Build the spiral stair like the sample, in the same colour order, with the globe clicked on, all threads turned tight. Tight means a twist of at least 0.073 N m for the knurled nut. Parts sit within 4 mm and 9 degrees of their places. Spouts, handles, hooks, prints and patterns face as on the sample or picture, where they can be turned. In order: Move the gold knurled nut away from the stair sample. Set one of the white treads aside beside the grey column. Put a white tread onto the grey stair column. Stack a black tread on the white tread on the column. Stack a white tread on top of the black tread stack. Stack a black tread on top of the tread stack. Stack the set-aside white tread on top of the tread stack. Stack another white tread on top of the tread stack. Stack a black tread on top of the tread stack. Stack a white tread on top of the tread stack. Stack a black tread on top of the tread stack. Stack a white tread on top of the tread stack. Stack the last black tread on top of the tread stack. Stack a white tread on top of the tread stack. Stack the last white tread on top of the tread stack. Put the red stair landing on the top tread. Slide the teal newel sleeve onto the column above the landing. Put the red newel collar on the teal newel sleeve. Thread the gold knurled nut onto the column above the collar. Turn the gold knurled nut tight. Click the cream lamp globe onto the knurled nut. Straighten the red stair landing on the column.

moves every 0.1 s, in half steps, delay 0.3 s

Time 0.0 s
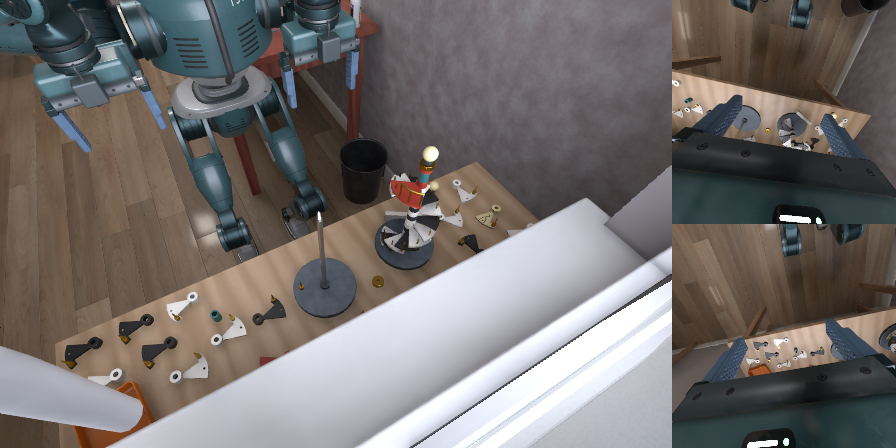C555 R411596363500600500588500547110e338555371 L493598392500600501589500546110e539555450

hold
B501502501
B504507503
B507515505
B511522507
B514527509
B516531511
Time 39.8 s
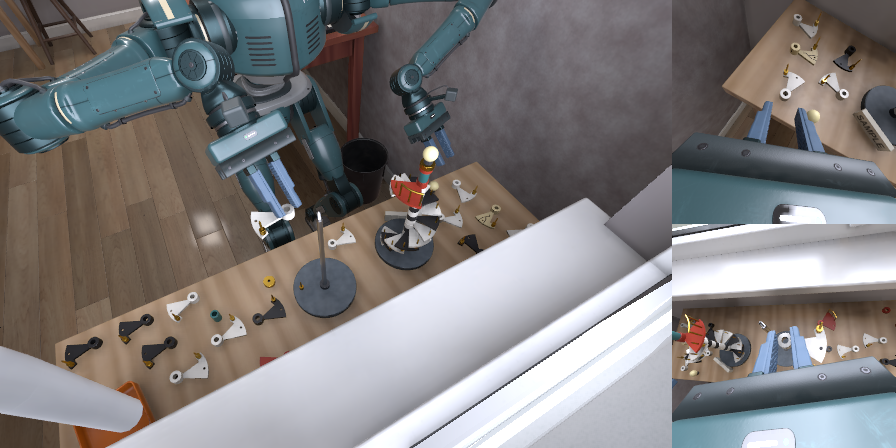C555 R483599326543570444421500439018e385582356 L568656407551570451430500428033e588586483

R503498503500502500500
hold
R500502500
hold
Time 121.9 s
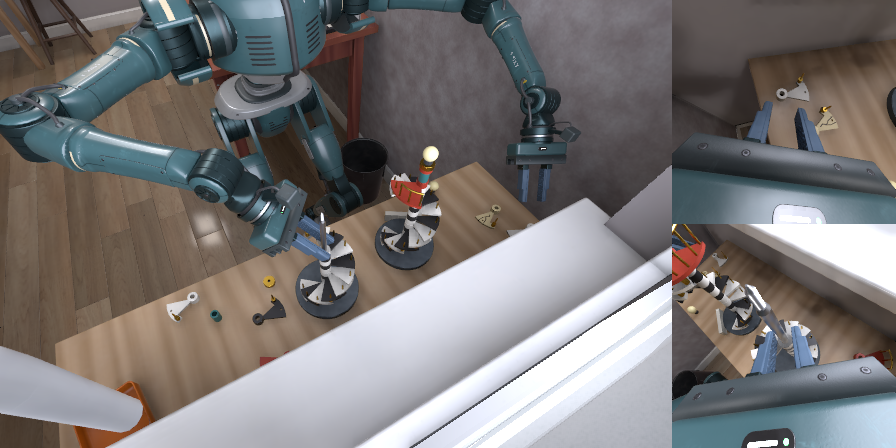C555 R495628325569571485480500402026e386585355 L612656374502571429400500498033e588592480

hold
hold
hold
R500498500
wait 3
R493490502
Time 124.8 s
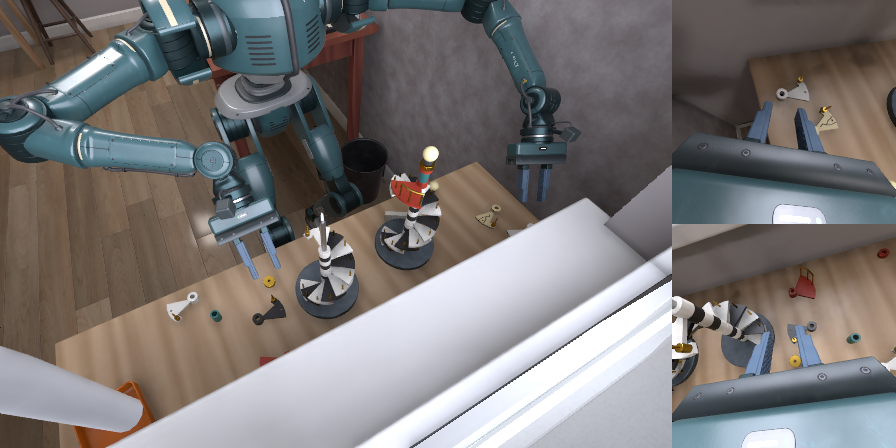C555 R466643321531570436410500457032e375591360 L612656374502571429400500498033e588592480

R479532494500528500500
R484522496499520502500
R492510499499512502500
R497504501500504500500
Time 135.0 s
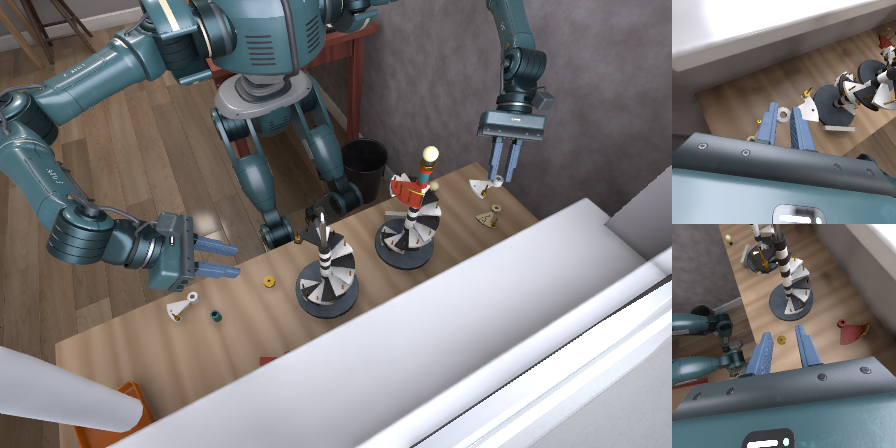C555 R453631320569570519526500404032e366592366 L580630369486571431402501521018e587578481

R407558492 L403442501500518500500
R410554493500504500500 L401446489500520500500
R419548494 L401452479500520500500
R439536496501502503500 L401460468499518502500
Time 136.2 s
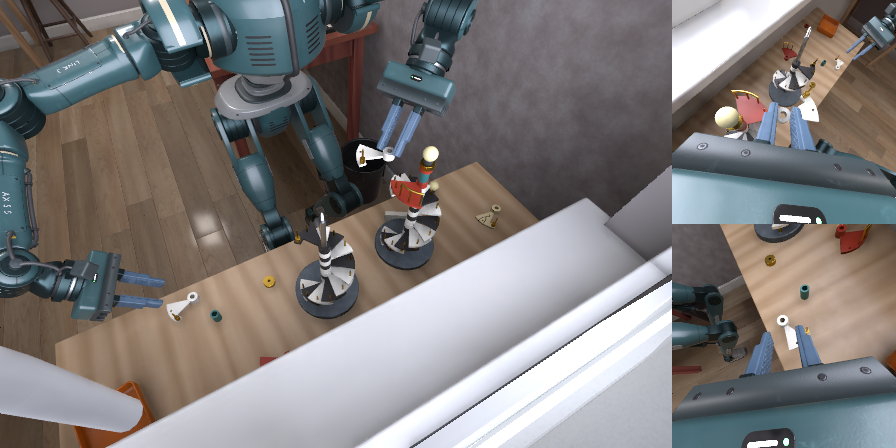C555 R413654317569570515521500402032e355594377 L519601355460571442417500556018e574561455

L427484444499512502500
L447488460499508502500
L467494474
L485496488498502499500
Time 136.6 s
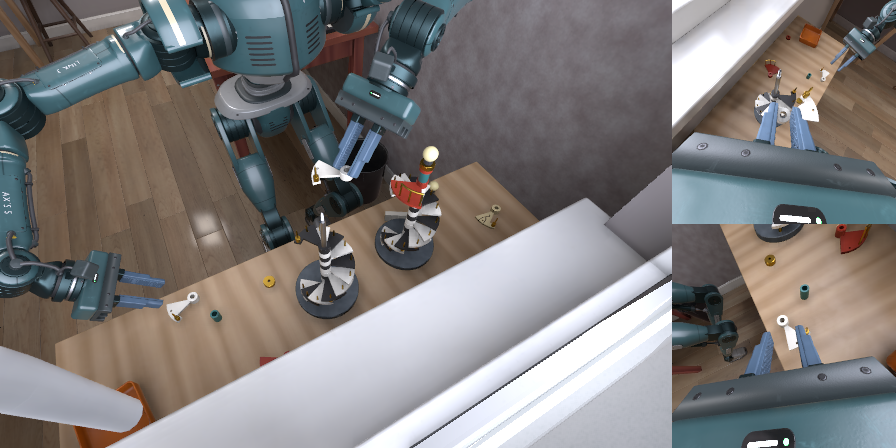C555 R414654317569571515521500402032e355594377 L501597341455571446424500565018e561562437

hold
hold
hold
hold
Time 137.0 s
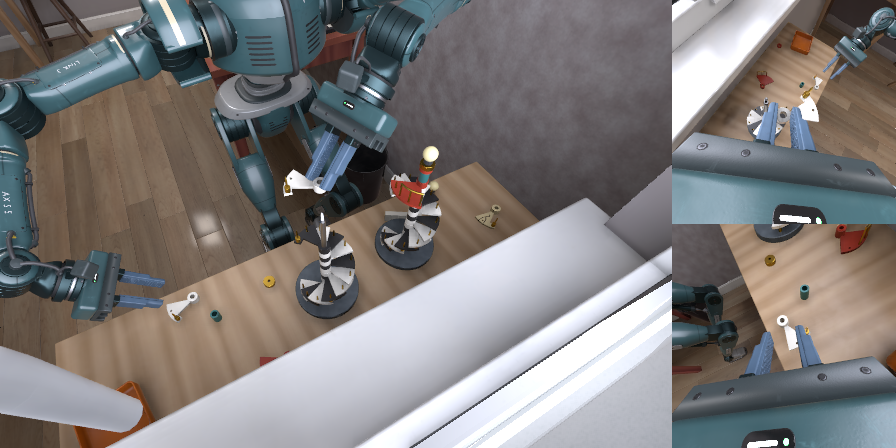C555 R414654317569571515521500402032e355594377 L493596335452571448427500568018e554563430

R508506501 L502502490
R519514505 L502502477
R534524511 L501504464
R542532514500502500500 L503506458500498500500
R541532511 L502508467
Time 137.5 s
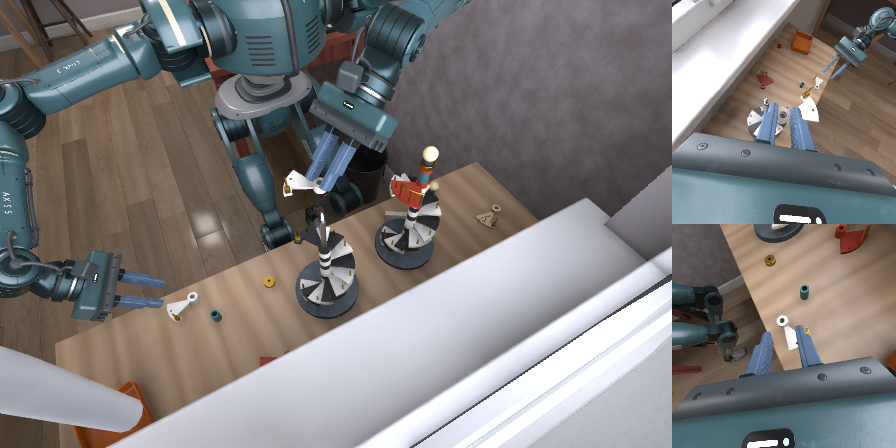C555 R414655317569571515521500402032e355594377 L493596334452571448427501568018e553563429

R532530510 L502512479
R521524506 L501520492
R512518502500500500468 L501530498
R504510500 L500542500
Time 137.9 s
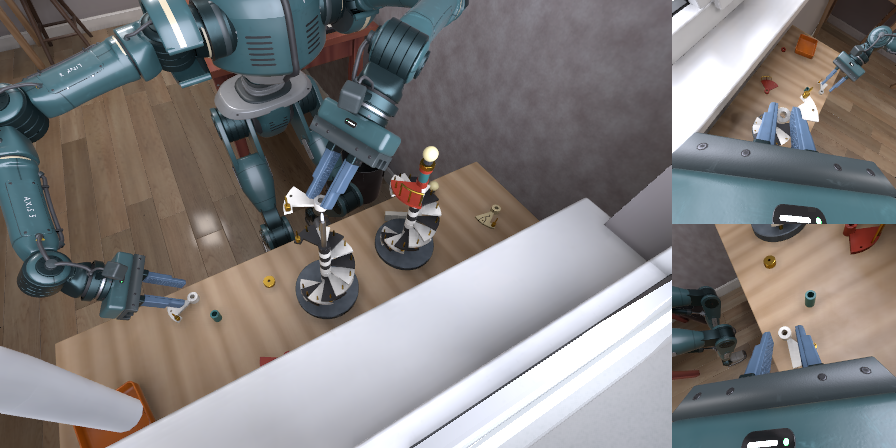C555 R422661319569571514520500402032e356595376 L493597326452571448426500568018e548566424

L501552498
L501560498
L500562500
L500548500
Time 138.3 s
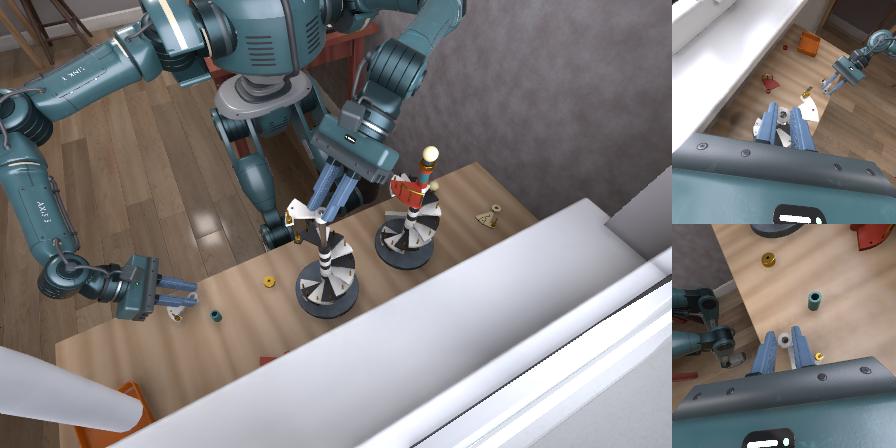C555 R425665320569571514520500402019e357596374 L493603325453571447426501567018e548569423

L500534500
L502528501
L502528501e502504501
L500524500e500504500
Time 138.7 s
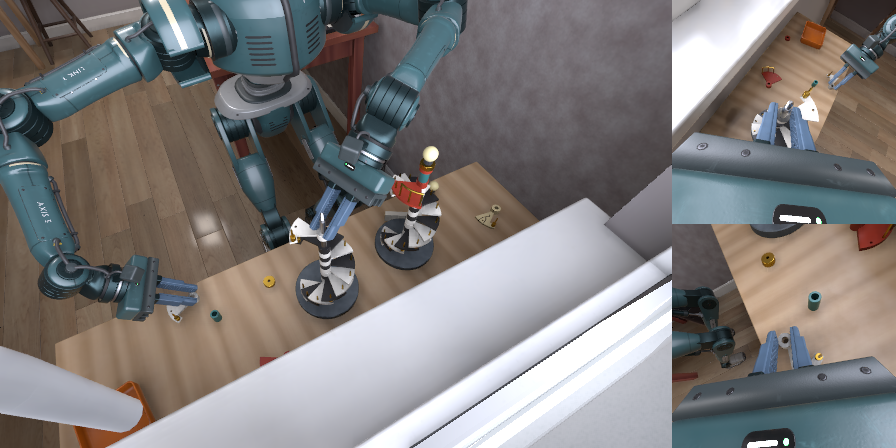C555 R425665320569571514520500402018e357596374 L493615325452571448426500567018e549575423

Re501494496 L500518500
hold
R500500500
hold
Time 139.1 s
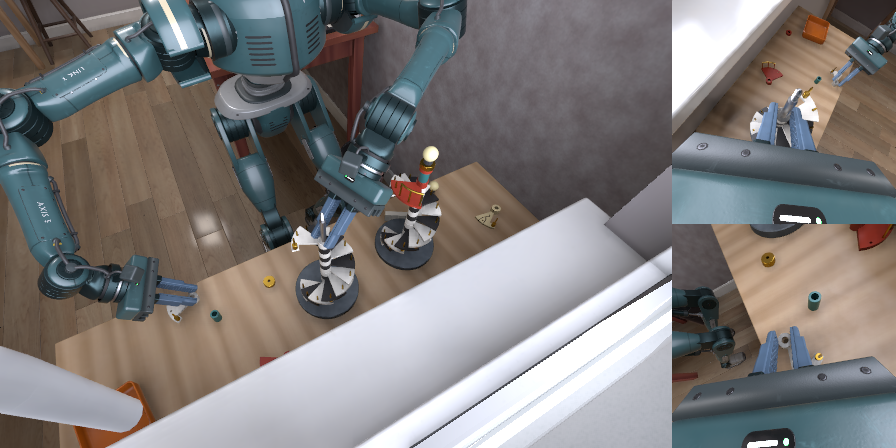C555 R425665320569571514520500402018e357597374 L494621325452571447426500568018e550577423

hold
L500502500
L500500500502500501514
hold
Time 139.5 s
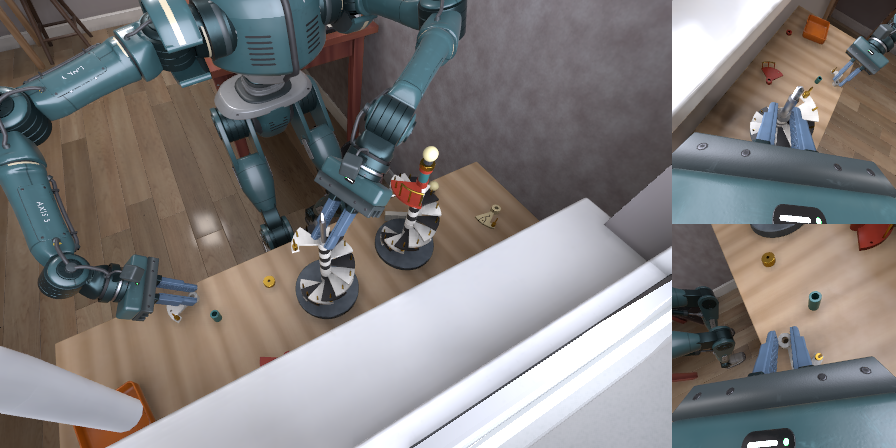C555 R425665320569571514520500402018e358596374 L493621325452570447426501567018e550577423

L500498500
hold
hold
hold
R500486500 L506490507500500500505
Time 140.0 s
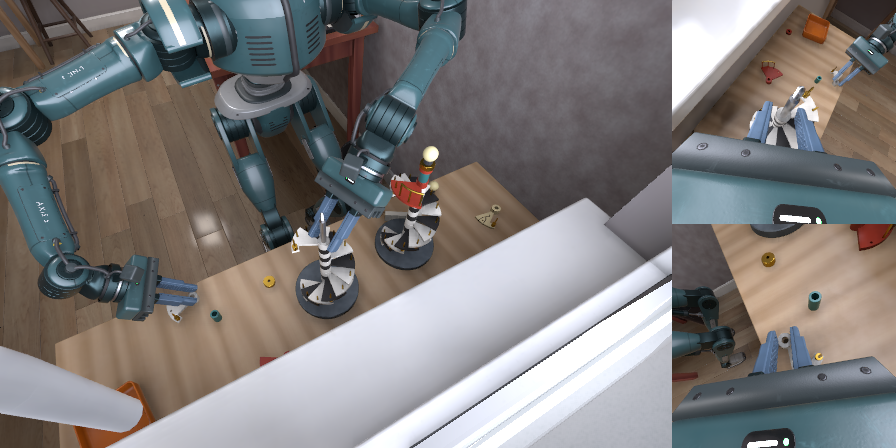C555 R425665320569571514520500402018e358596374 L494621325452571448426500567032e550578423

R502470501 L513478516
R506442502 L525460529
R516420504500498500500 L529452541
R541414510500494500500 L511462560500502500500
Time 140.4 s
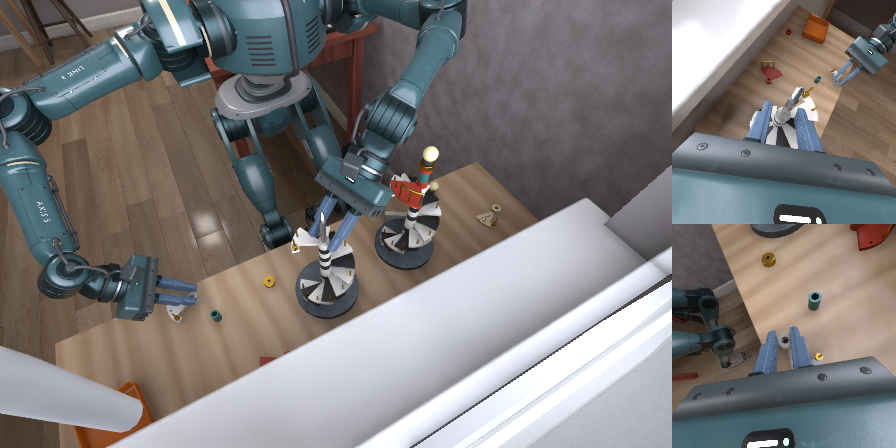C555 R425664320569571514520500402018e357595374 L494621325452571448426500567032e550577423

R566420517500492500500 L484482575500504500500
R580426520500492500500 L461506584501506498500
R580428520500492500500 L453522587501506498500
R581426519 L474536589500508500500
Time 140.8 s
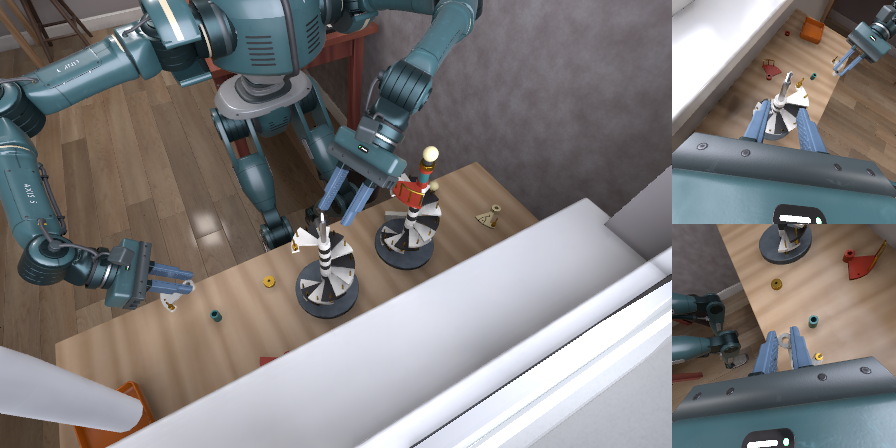C555 R429649321569571515521500402018e355593376 L498612334452570448426500568037e558571430

R582426515501502498500 L506544588500508500500e541494548
R582426510501510498500 L544546575500510500500e553516557
R581426508500518500500e529478475 L570542557500510500500e531518536
R580424503502526501500 L587544547502510501500e560556566
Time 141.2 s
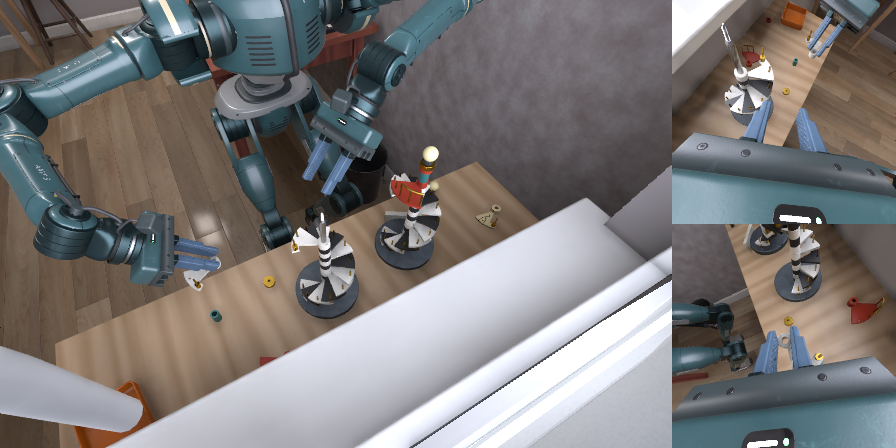C555 R446633325568571518526500404018e360592371 L491616353450571450429501571037e564565438

R579422501500530500500 L592540544500510500500
R580424499500532500500 L594544545502510501500
R578424498501534498500 L590540544500510500500
R572428498501532498500 L590542544500508500500
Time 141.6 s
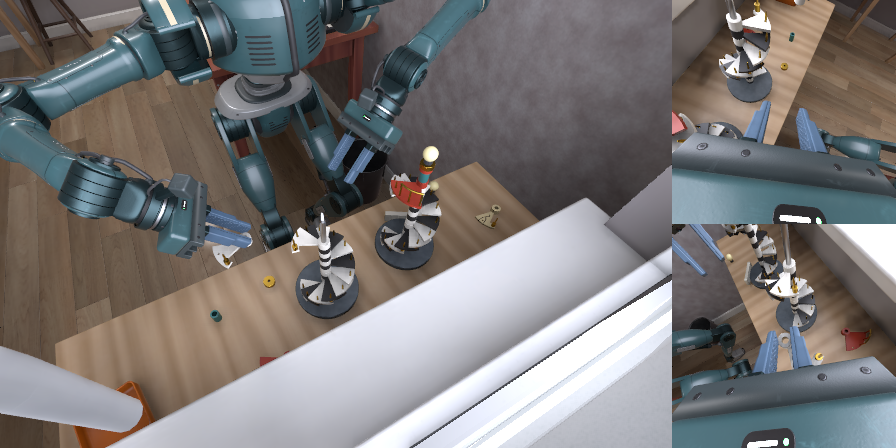C555 R464617327570571510514500401018e366588366 L503625366447571453434500575037e576570452

R563438499500528500500 L588542543500508500500
R548454499500522500500e538466485 L590542544501510498500
R529474498500514500500e524474492 L590542544501510498500
R511488498 L589540541500508500500
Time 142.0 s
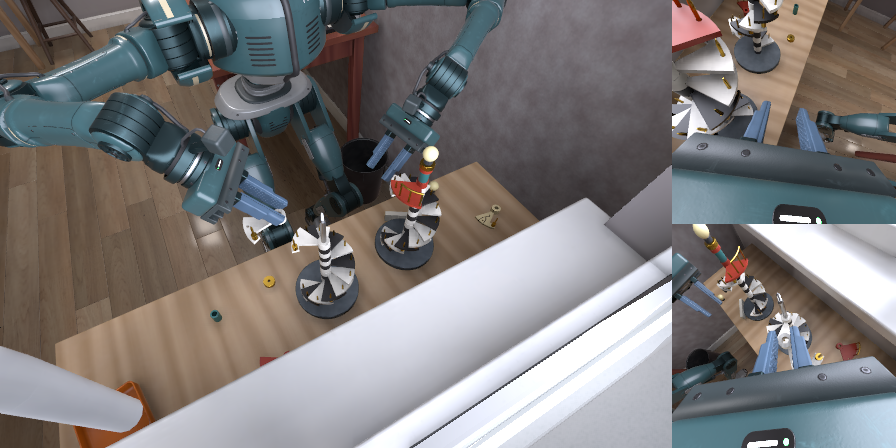C555 R480601326570571493491500400018e376582360 L523634376443570457439500580037e585583467

R503496499501502498500 L590542544502508501500
R500500500 L590540544500510500500
L588540543500510500500e501514530
L584538539500508500500e500508522
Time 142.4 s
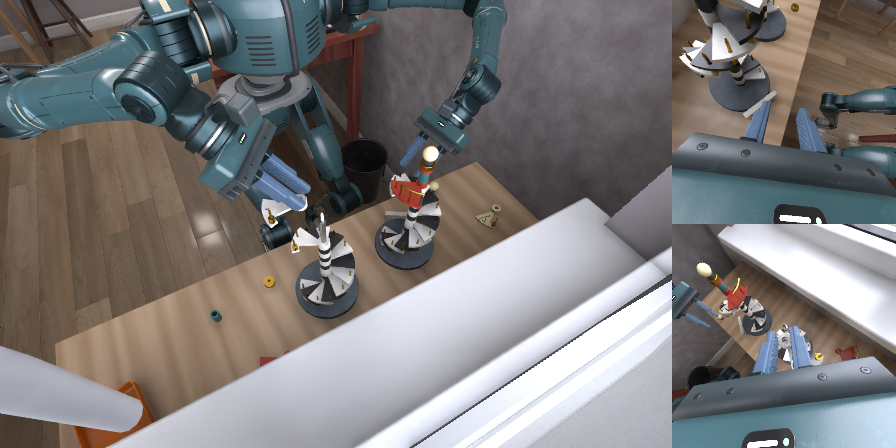C555 R488594326569571485479500402018e382577358 L542643386441570461445500583037e588591480

L576536536501508498500
L556526528501506498500
L534514517
L516508508
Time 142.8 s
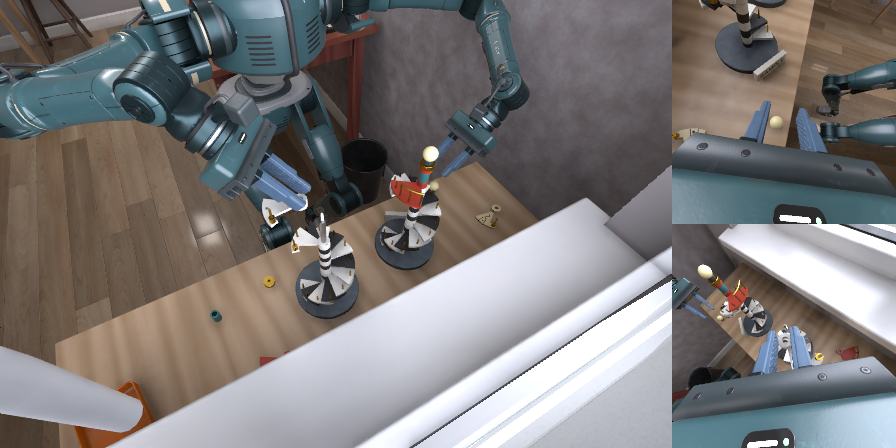C555 R488594326570570485479500402018e382577358 L561651395438570464450500587037e588594487

hold
hold
hold
hold
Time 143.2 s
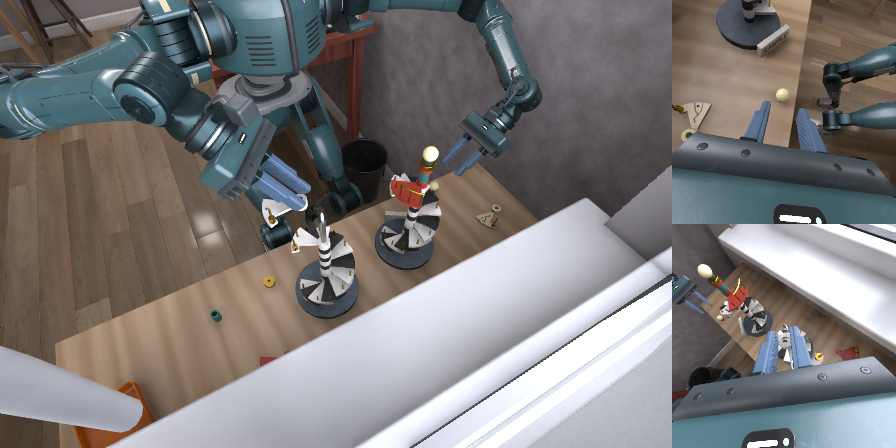C555 R488594326570570485479500402018e382577358 L569655399438571466453500588037e588596488

R511502498
R526504495
R535506492
R535506492499502502500
R524510494
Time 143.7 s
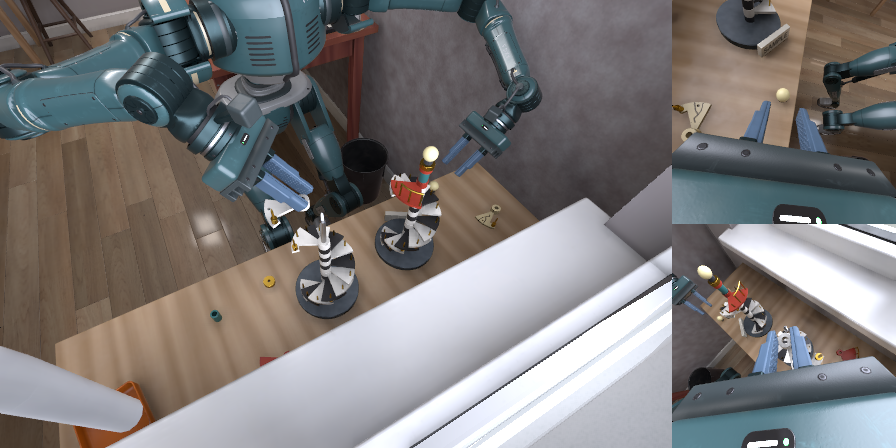C555 R489595326570570485479500402018e382577358 L569655399438571466453500588037e588596488

R510518497
R500530500501500498500
R500540500
R500552500
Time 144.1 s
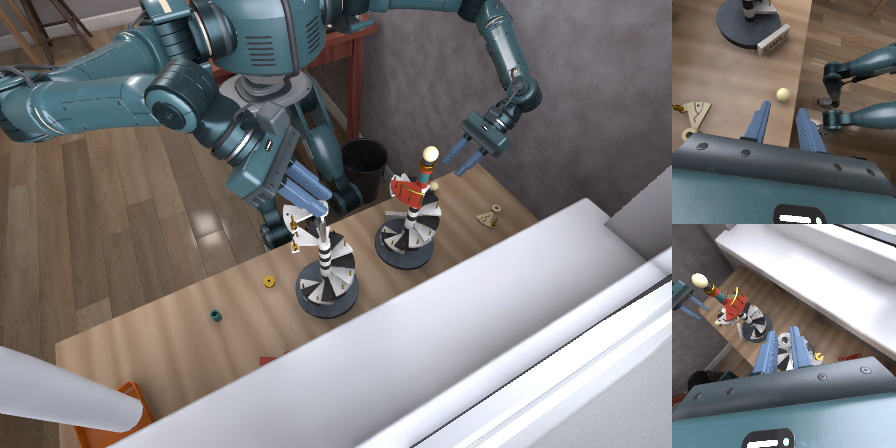C555 R495597324569571485478500402018e388576355 L569655399438571466453500588037e588596488

R500556500
R500548500
R499536502
R499530502
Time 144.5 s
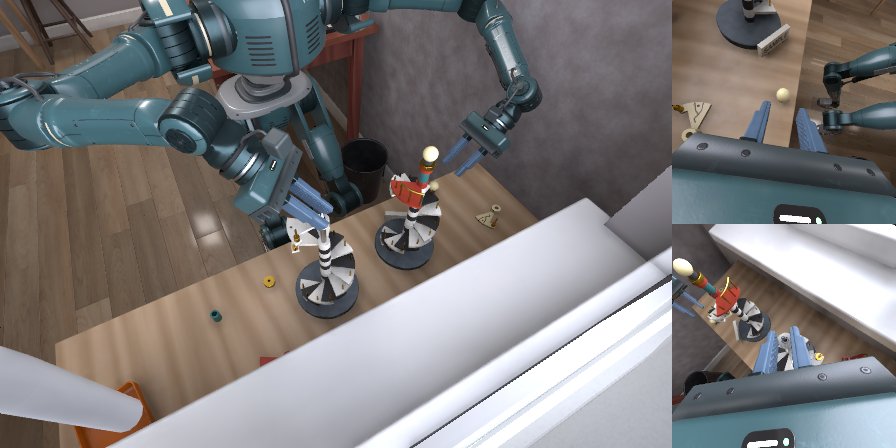C555 R495606324569571485478500402018e387579355 L569655399438571466453500588037e588596488

R500530500
R500524500
R500518500
R500510500
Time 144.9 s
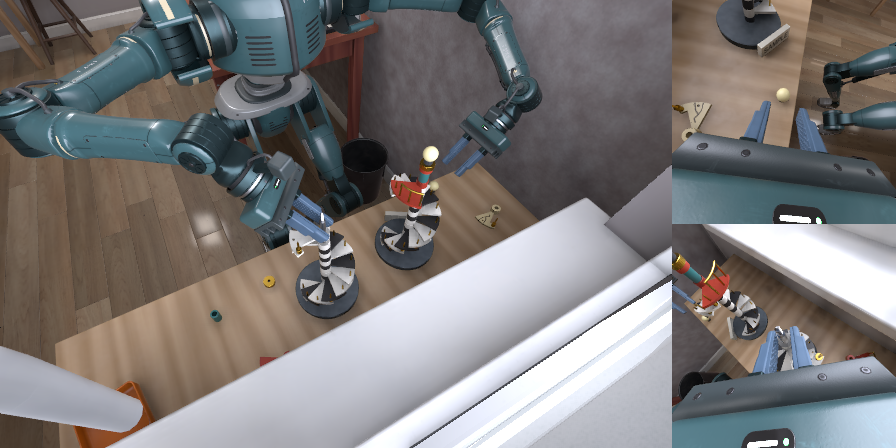C555 R495614324569570484478500402018e386583355 L569655399438571466452500588037e588596488

hold
hold
R500502500
R500500500501500503514
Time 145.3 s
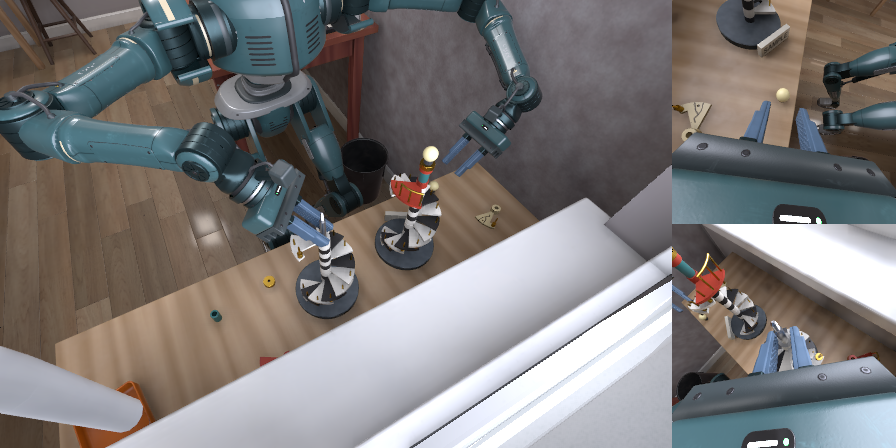C555 R495617324570570484478500402018e386584355 L569655399438571466452500588037e588596488

hold
hold
hold
hold
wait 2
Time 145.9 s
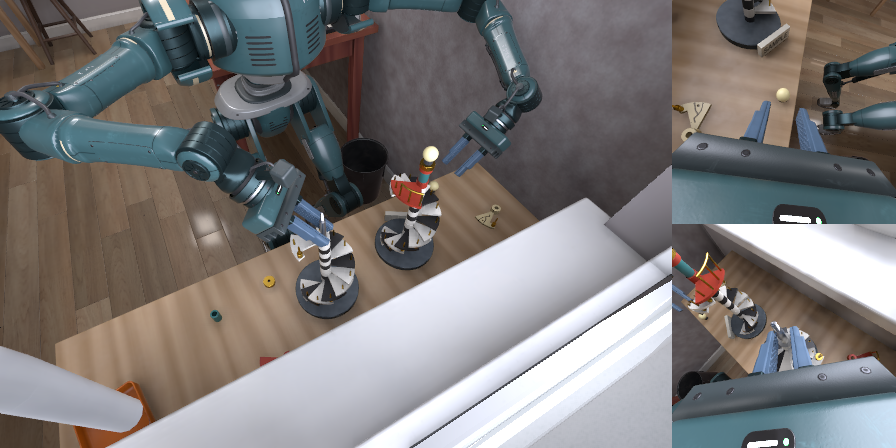C555 R495616324569571485478500402018e386584355 L569655399438571466452500588037e588596488

hold
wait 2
R490490503
R481478505
R465460508
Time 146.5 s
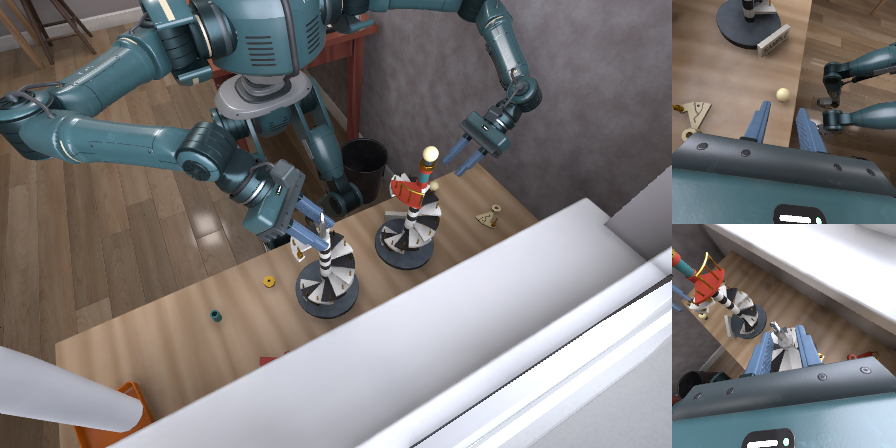C555 R495617324569571485478500402032e386584355 L569655399438571466452500588037e588596488

R448452506
R433464491500504500500e449488527
R423490472500508500500
R421516454501512498500
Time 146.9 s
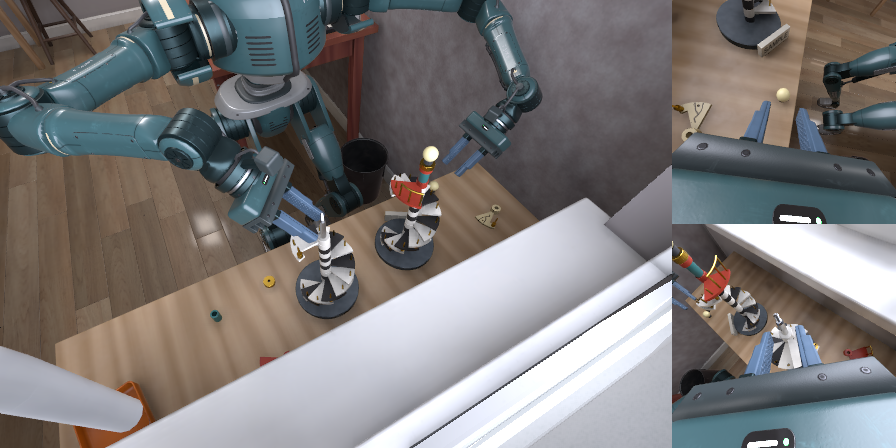C555 R490610326569571485478500402032e383583357 L569655399438571466452500588037e588596488

R425542445500518500500
R445566442502526501500
R469584447502532501500
R488594454500534500500
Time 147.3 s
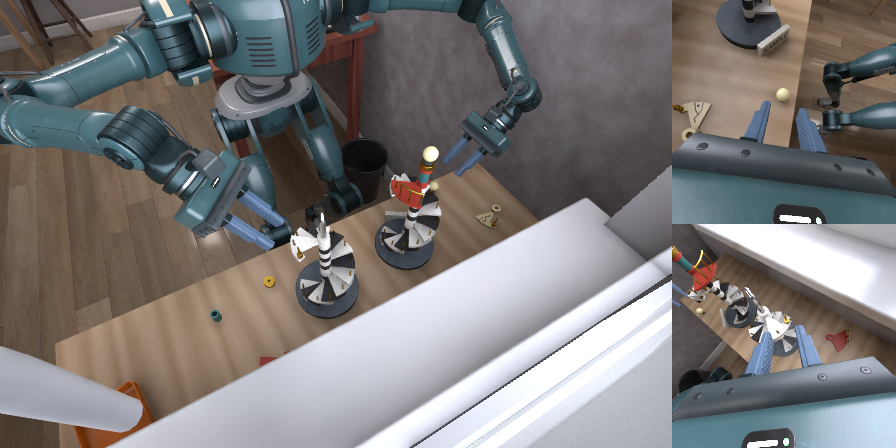C555 R474610319568570480471500404032e372583363 L569655399438571466453500588037e588596488

R500596461500536500500
R507596464500538500500
R507596464500536500500
R506592468500534500500e534518479
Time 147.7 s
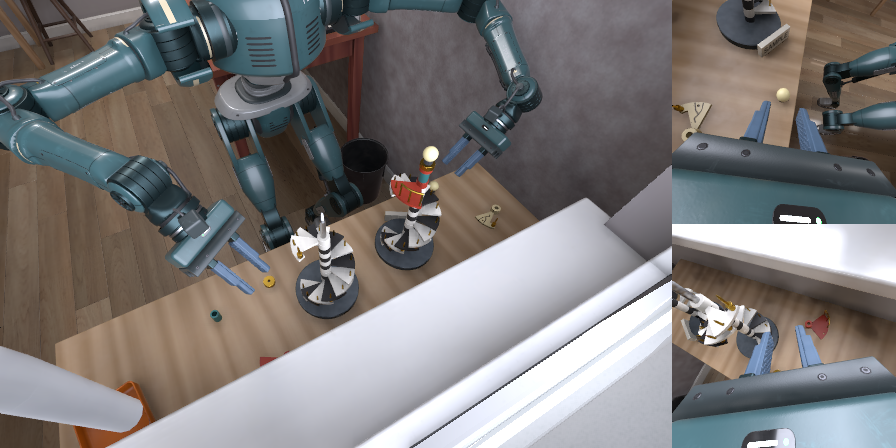C555 R468628308561571465450500413032e368588365 L569655399438571466452500588037e588596488

R505578472500530500500
R504554478500522500500
R501536487500514500500
R500516494500508500500
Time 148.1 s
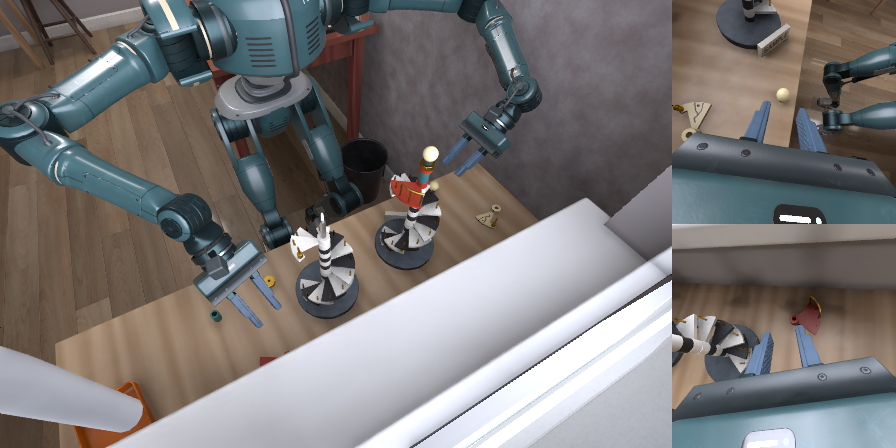C555 R469648301550571450430500429032e375592360 L569655399438571466452500588037e588596488

hold
hold
hold
hold
